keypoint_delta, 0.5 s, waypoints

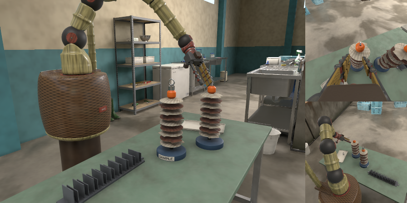R 267 170 1134, 29 74 -61, -87 -6 -49, 42. Base. Camera 490, 0 24 97, 100 2 0

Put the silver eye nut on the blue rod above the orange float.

R525567519479541584534530545 B500500500
